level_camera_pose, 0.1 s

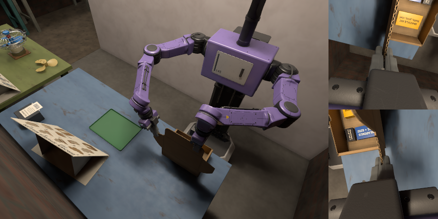R -23 823 527, 36 91 -22, -57 3 -82, 2. L 160 740 401, -4 100 -6, 57 8 82, 6. Base. Camera 1017, 2 77 64, 100 -2 0
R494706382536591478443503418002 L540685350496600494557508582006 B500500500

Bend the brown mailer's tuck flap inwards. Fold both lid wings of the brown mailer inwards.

R495706382536591478443503418000 L542686353482595474555531578000
